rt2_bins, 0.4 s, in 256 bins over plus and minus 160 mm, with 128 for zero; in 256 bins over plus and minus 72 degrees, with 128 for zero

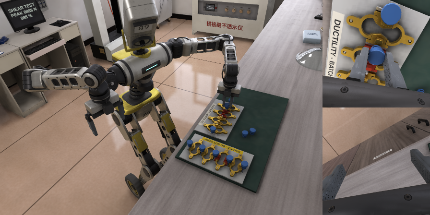R 292 -362 297, 0 0 -100, 0 100 0, 110. L 389 270 73, 0 0 -100, 93 37 0, 26. Base. Camera 934 -608 881, -61 48 -63, 66 74 -8

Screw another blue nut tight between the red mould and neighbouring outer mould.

0 128 128 128 128 128 128 0 128 128 120 128 128 128 255 128 128 128
